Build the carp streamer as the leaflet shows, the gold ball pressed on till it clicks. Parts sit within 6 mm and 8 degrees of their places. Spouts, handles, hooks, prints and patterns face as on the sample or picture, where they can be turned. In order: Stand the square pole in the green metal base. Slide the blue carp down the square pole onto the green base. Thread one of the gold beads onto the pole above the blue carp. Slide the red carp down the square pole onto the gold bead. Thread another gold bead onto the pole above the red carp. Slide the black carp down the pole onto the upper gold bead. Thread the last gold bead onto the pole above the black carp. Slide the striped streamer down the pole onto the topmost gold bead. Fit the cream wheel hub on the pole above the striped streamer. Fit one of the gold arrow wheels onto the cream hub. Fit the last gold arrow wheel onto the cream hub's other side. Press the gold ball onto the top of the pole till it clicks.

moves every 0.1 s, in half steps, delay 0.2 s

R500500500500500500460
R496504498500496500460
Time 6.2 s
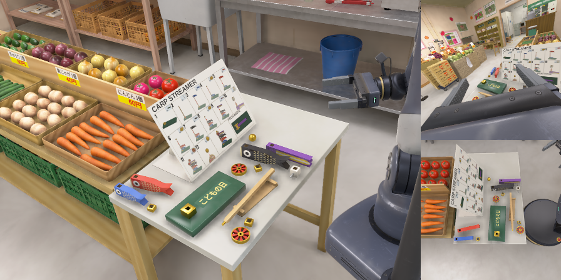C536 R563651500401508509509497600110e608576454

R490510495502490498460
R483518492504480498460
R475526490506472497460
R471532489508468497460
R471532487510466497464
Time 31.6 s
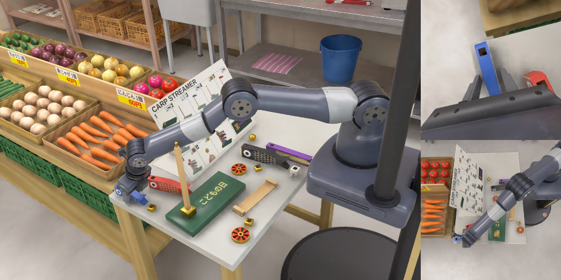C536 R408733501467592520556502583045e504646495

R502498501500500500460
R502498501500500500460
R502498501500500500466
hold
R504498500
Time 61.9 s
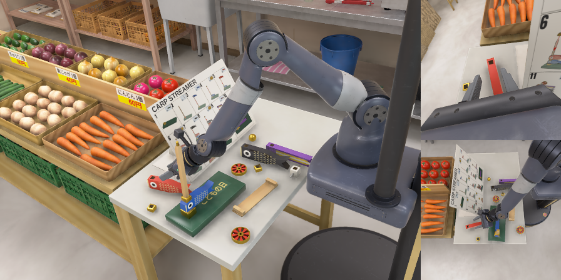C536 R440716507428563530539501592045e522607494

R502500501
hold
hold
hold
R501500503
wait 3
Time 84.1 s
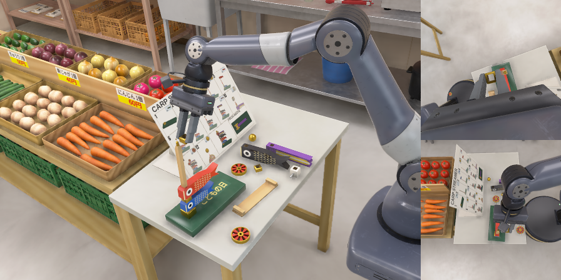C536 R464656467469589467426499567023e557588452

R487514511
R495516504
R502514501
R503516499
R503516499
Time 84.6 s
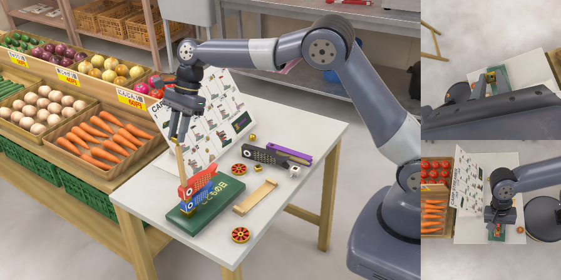C536 R459659472468588466426499567023e551593456

R503516499
R503516499
R503518499
R503522499
R503538499
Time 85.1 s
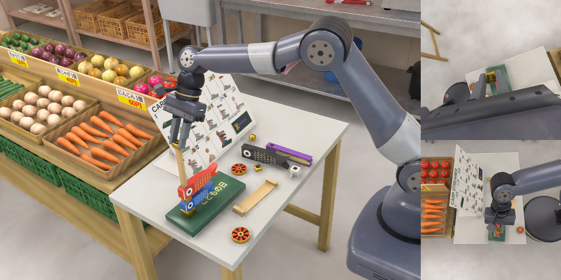C536 R459664472468588466426499567023e551594456

R503556499
R503566499
R500566500
R501566498
R501568498501500498500
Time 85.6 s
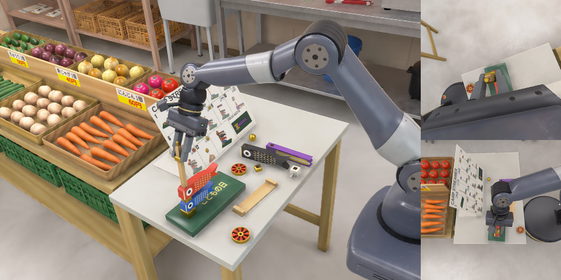C536 R459677472468588466426499567023e548597458

R503560499
R503552499
R503538499
R503526499
R503516499
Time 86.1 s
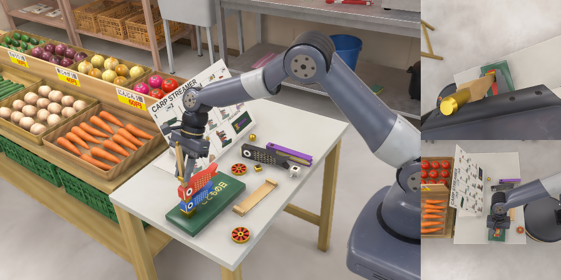C536 R458694472469589466426499567023e543603460

R503510499
R502504501
hold
hold
R503498499500500500500
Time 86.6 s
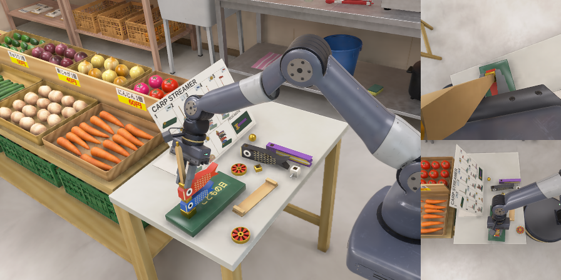C536 R458699471468589466426499567023e541605460

hold
hold
hold
R502498501500500500515
hold
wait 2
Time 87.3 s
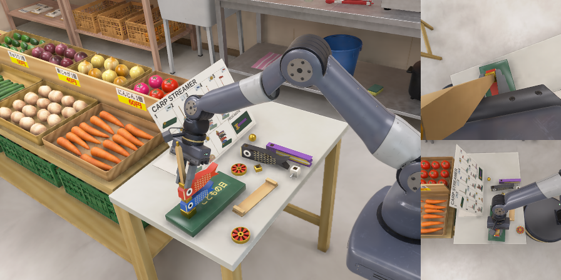C536 R458699471468589466426499567029e541605460

R504492502
R510478507
R517464515502500501508
R524454524500502500500
R533460533498508504500
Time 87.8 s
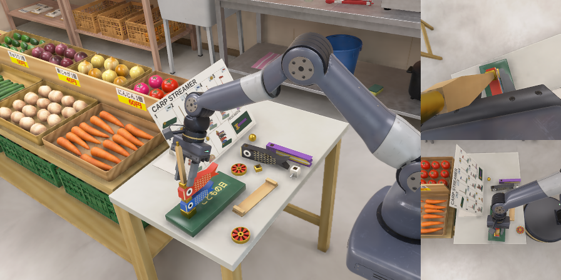C536 R459696473468589466426499567038e542604461

R548480547495520509500
R558496554495530511500
R559504560495532513500
R556508558494532515500
R553512559494534515500
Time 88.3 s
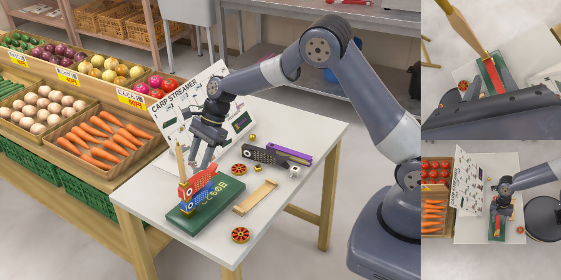C536 R470690485457585470439497579046e552596463

R549512557497534514500
R548514556499532515500
R549516554499532515500
R547518553497534514500
R543518551498536513500
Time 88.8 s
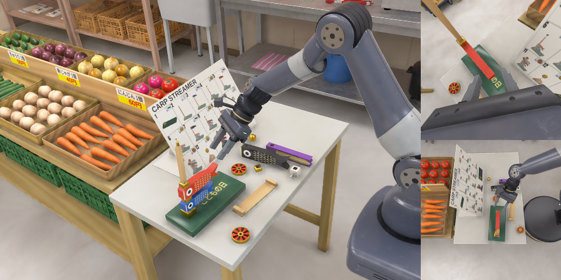C536 R484694501438576484467493594046e563592469

R541522551498534513500
R541524548498534513500
R540526550498536513500
R539526551497536510500
R540530554496536507500
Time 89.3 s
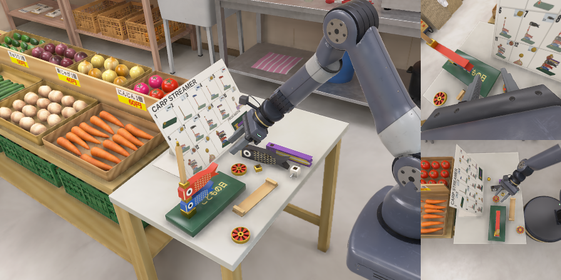C536 R496701515427568504500494600046e568592475

R541530555497536505500
R544532559497536505500
R548532560498536504500
R550532560499536502500
R546528551497530501500
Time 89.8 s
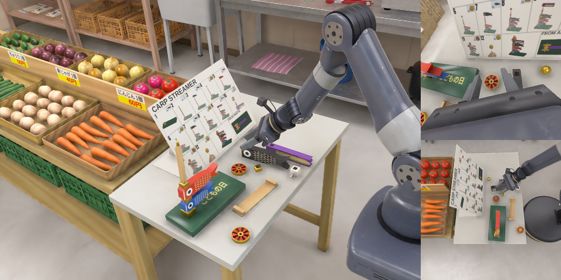C536 R507709531428564527534498594046e570597483

R536522539497522501500
R521510524500514500500
R511504510
R504500502500502500500
hold
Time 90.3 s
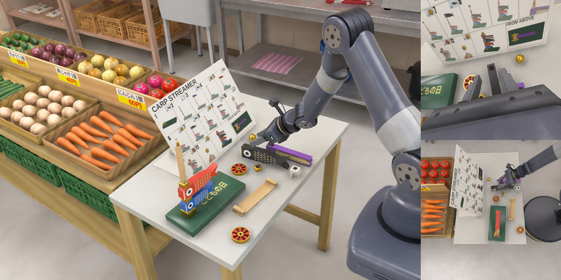C536 R516715542435564541553500585046e572602489

R501498498
hold
hold
R499498497
hold
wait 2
